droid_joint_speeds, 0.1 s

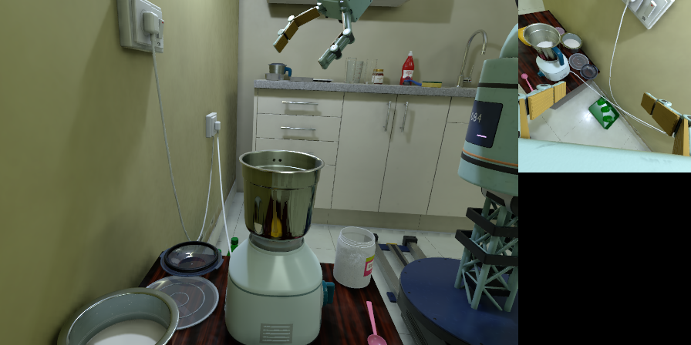R joints 11 30 146 144 35 -19, 660 -2 527, 57 24 -78, 64 -73 24, 176. Torso joints 152. Camera 701 918 474, 5 -95 -29, -100 -7 4

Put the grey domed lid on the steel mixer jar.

[0.00, 0.45, -0.17, -0.17, 0.34, 0.14, 0.00, 0.000]
